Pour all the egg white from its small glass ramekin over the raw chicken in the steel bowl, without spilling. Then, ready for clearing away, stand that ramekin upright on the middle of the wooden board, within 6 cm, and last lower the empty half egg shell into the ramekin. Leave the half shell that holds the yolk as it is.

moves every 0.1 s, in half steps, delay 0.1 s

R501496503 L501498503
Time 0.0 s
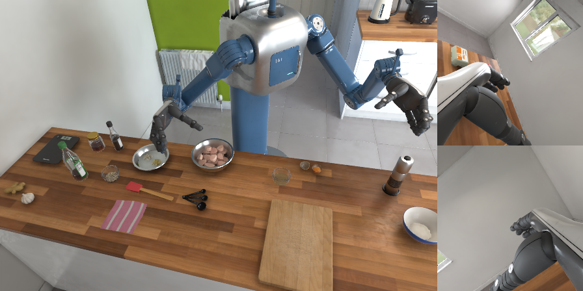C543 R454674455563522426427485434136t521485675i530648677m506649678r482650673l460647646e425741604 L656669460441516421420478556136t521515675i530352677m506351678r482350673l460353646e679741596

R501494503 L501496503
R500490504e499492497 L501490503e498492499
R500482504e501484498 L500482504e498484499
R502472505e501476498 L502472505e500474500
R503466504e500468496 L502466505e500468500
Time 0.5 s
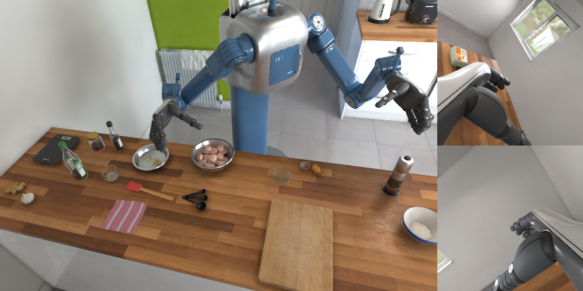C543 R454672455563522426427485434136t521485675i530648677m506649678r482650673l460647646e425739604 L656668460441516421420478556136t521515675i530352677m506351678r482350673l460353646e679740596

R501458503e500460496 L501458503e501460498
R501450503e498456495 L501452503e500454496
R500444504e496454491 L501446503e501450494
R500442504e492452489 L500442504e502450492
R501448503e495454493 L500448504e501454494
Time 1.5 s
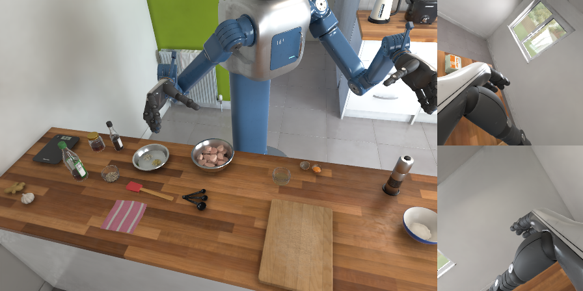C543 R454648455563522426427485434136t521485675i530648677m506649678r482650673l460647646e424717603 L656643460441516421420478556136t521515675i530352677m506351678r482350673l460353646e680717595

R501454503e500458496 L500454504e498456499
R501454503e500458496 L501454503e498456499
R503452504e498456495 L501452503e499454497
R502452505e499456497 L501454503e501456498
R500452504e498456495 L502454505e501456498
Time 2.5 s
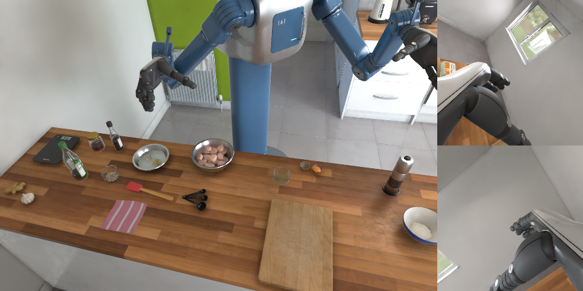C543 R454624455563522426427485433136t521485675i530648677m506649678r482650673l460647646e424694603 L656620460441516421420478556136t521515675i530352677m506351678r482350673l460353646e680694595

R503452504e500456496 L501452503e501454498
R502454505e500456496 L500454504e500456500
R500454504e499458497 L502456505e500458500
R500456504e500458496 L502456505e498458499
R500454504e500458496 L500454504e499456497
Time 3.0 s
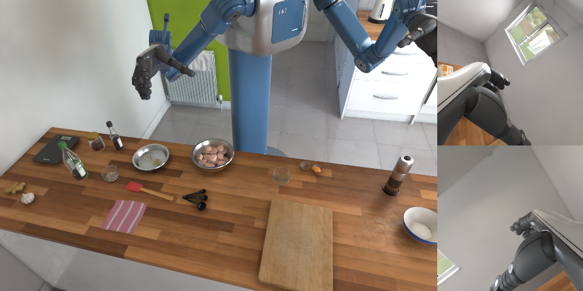C543 R454613455563522426427485434136t521485675i530648677m506649678r482650673l460647646e424682603 L656608460441516421420478556136t521515675i530352677m506351678r482350673l460353646e680682595

R502454505e500458496 L500454504e498456499
R502454505e500458496 L501454503e498456499
R501452503e498456495 L503454504e499456497
R501454503e498456495 L502456505e498456499
R500456504e501458498 L500458504e499458502
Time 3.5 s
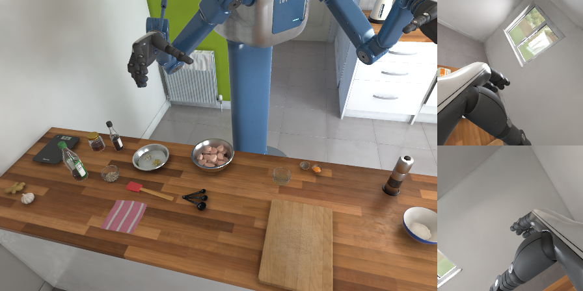C543 R454601455563522426427485434136t521485675i530648677m506649678r482650673l460647646e424671603 L656597460441516421420478556136t521515675i530352677m506351678r482350673l460353646e680671595

R502464505e506462501 L500464504e498460504
R502470505e506468501 L502470505e497468505
R502478505e503478499 L502478505e497478501
R500484504e500488496 L501486503e499488497
L501492503
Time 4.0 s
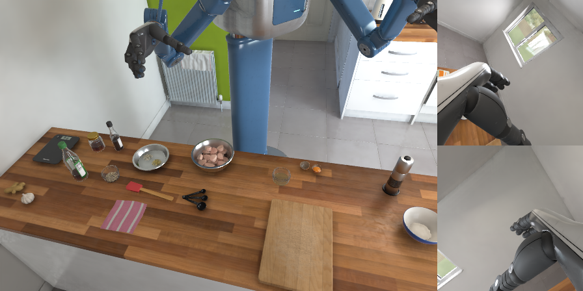C543 R454594455563522426427485433136t521485675i530648677m506649678r482650673l460647646e425661604 L656590460441516421420478556136t521515675i530352677m506351678r482350673l460353646e679662596

hold
hold
hold
R502496505
R504502506t500503501i500497501m500497500r500497500l500498501
R510510507501498503500t500506501i500494501m500493500r500493500l500495503
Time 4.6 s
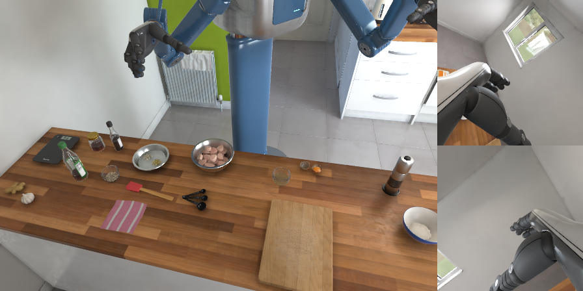C543 R454594455563522426427485433136t521485675i530648677m506649678r482650673l460647646e425661604 L656589460441516421420478556136t521515675i530352677m506351678r482350673l460353646e679661596

R519524507503496504500t500509501i500491501m500490500r500491500l500493504
R529542508504492506500t500510500i500490500m500490500r500490500l500494503
R540560509507490508500t500505500i500491500m500490500r500490500l500493503
R550574512509488509500t500505500i500496500m500495500r500495500l500497501
R555584515510488512500t500504500m500499500r500497500l500499501e509494536
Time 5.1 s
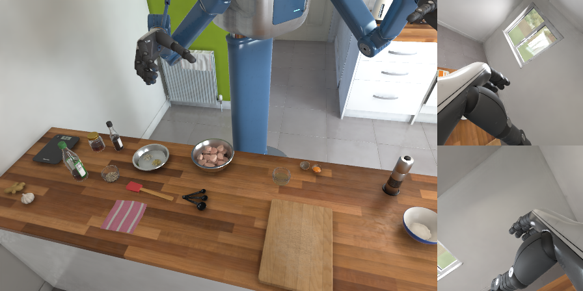C543 R459601456565526429430484430120t522496677i530636678m506637678r482638673l461638651e427661609 L656589460441516421420478556136t521515675i530352677m506351678r482350673l460353646e679661596

R558586514510486512500t500514501i500495500m500498500
R558586514510486512500t500502500i500498500
R556588513510484512500t500507500i500497500m500496500r500499500
R556588513510486512500t500495500i500502500m500499500
R556588513512486513500t500496500i500501500m500501500
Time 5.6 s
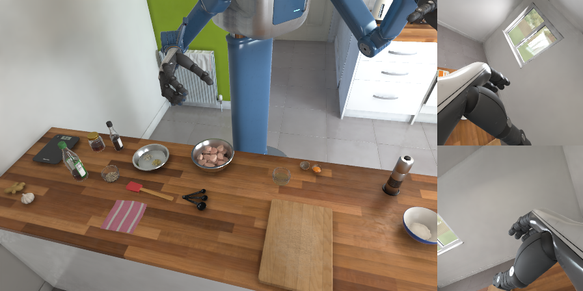C543 R474625459569538439440483422106t522505677i530631678m506632678r482634673l461634652e430660619 L656589460441516421420478556136t521515675i530352677m506351678r482350673l460353646e679661596

R559588512512486513500m500501500e494492504
R559588512510484512500e492492498
R559588512510484512500e496500494
R558588514512486513500e499506488
R559588512512486513500e499508484
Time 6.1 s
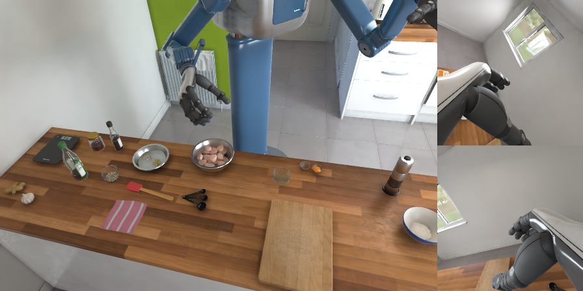C543 R490652462572551453454484413110t521501677i530632678m506632678r482633673l461634652e431659621 L656589460441516421420478556136t521515675i530352677m506351678r482350673l460353646e679661596

R559588512510486512500e501512480
R559588512510486512500
R559586512511486514500
R559586512511486514500
R561588513510486512500
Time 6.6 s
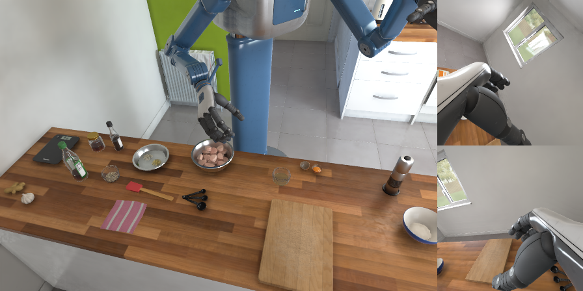C543 R504674465571561465465487407110t521501677i530632678m506632678r482633673l461634652e433663618 L656589460441516421420478556136t521515675i530352677m506351678r482350673l460353646e679661596

R562588511510486512500
R560586510510486512500
R559586512510486512500
R559588512512486513500
R560588510509486514500
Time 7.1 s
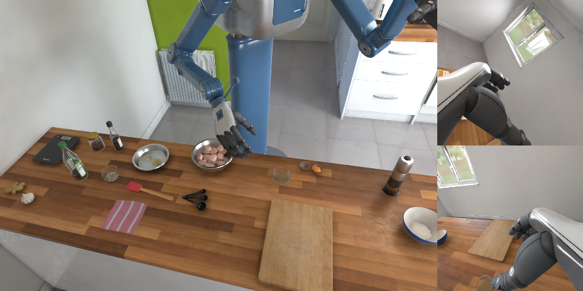C543 R520698468567571480479492403110t521501677i530632678m506632678r482633673l461634652e436668611 L656589460441516421420478556136t521515675i530352677m506351678r482350673l460353646e679661596

R558586510508488511500e524526458
R556584509507490508500
R554580508505492507500
R551576506504494506500
R546568503
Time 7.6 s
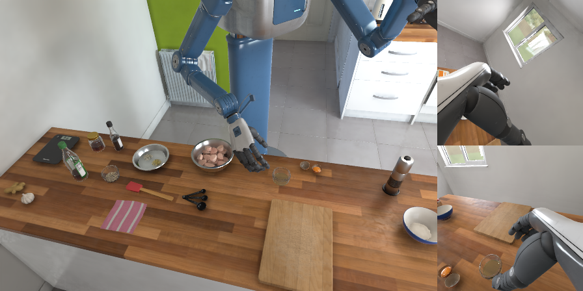C543 R536724471561579493491499400110t521501677i530632678m506632678r482633673l461634652e443675602 L656589460441516421420478556136t521515675i530352677m506351678r482350673l460353646e679661596

R536556500501500503500
R524538501
R513520502
hold
R501498503
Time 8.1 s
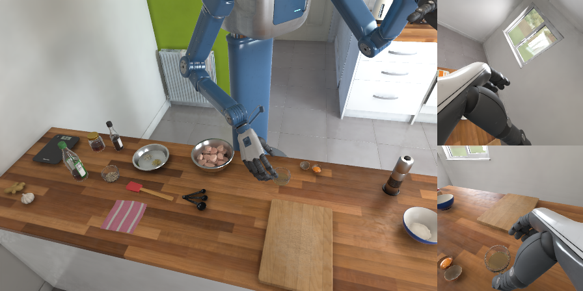C543 R544737471560580495493500400110t521501677i530632678m506632678r482633673l461634652e452680600 L656589460441516421420478556136t521515675i530352677m506351678r482350673l460353646e679661596

hold
hold
hold
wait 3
R505506503t500502500i500498500m500497500r500497500l500493503
R513516502t500504500i500496500m500495500r500495500
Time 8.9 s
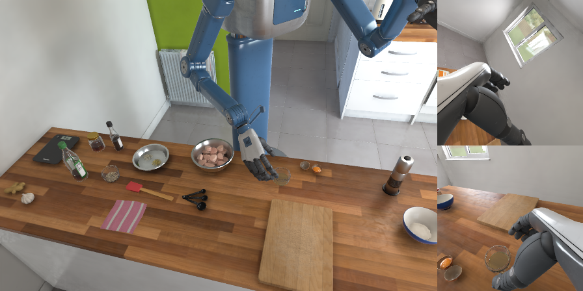C543 R545738471560580495492500400110t521501677i530632678m506632678r482633673l461634652e452681601 L656589460441516421420478556136t521515675i530352677m506351678r482350673l460353646e679661596

R521532498m500495500r500495500
R527542496t500503500i500496500m500495500r500495500
R530548495t500503500i500496500
R529544497t500503500
R525536499500500500500t500499500i500501500
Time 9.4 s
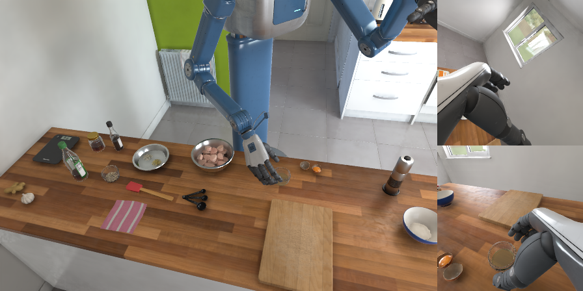C543 R550747470560580495492500400099t522505677i530626678m506625678r482626673l461627655e458684599 L656589460441516421420478556136t521515675i530352677m506351678r482350673l460353646e679661596

R516524499t500506500i500497500m500497500
R506510501t500500499i500499500m500499500
R501502503t500501500i500499500
Rt500499500m500501500
Rm500501500
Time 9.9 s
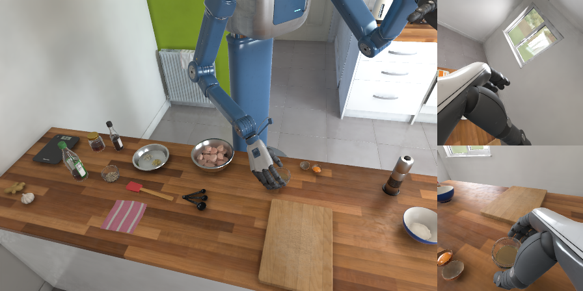C543 R554753469560580496493500400093t522509676i530624678m506623678r482625673l461627655e462686597 L656589460441516421420478556136t521515675i530352677m506351678r482350673l460353646e679661596

Rt500502500i500499500m500498500r500498500
Rt500505500i500496500m500494500r500495500l500496500
Rt500508500i500492500m500491500r500492500l500493500
Rt500510500i500490500m500490500r500490500l500491500
Rt500511500i500490500m500490500r500489500
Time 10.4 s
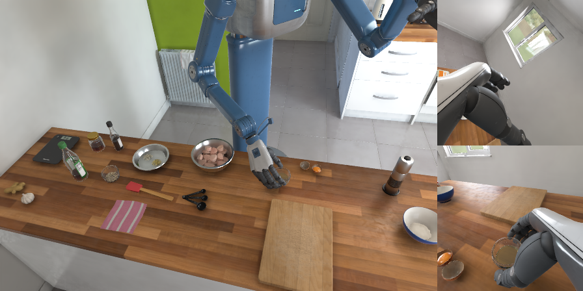C543 R554753469560580495492500400082t522514677i530618678m506616678r483619673l462620656e463686597 L656589460441516421420478556136t521515675i530352677m506351678r482350673l460353646e679661596

Rt500510500i500495500m500495500r500495500l499494499
Rt500501500i500499500m500499500r500495500
Rt500508499i500496499m500498499l500495500
Rt501515498i500492499m500496499l500498500
Rt501518498i500490499m500495499
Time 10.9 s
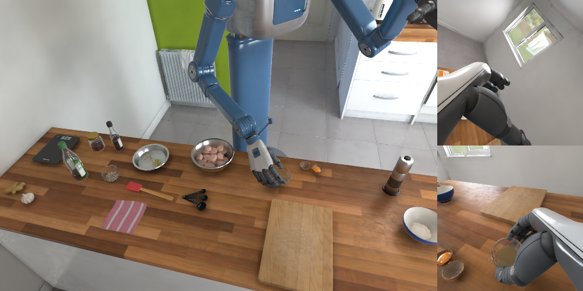C543 R554753469560580495492500400073t522519677i530613678m506612678r483609673l461612655e463686597 L656589460441516421420478556136t521515675i530352677m506351678r482350673l460353646e679661596

Rt501519498i500488499m500493499r500499500l500499500
Rm500492499r500497500l500497500
hold
Rt501519498
hold
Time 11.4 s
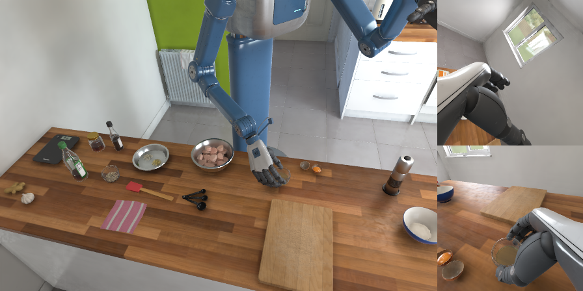C543 R554753469560580495492500400071t522520677i530613678m506612678r483606673l461609655e463686597 L656589460441516421420478556136t521515675i530352677m506351678r482350673l460353646e679661596

R499496502
R498486504
R495472504
R488450505
R483428507
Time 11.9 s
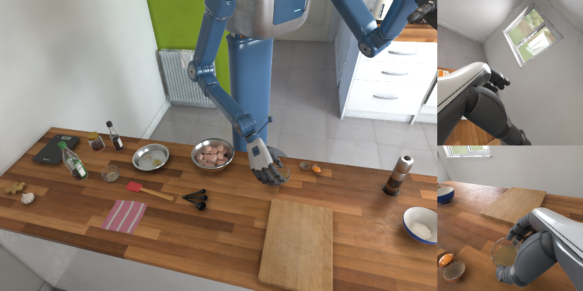C543 R554750469560580495492500400071t521520677i530613678m506612678r483606673l461608655e462685598 L656589460441516421420478556136t521515675i530352677m506351678r482350673l460353646e679661596

R470416510
R458416517501502498500
R436430528501506498500
R422446539498508499500
R407468546500510500500e445454559
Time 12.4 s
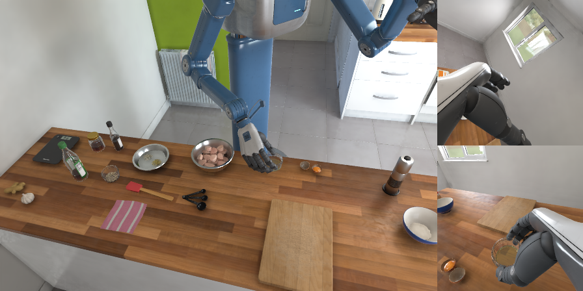C543 R544732473560580494490500401071t521520677i530612678m506612678r483606673l461608655e454680604 L656589460441516421420478556136t521515675i530352677m506351678r482350673l460353646e679661596

R400486550501512498500e445448564
R396496550501512498500
R395498552500512500500
R397498553500512500500
R397498553501512503500
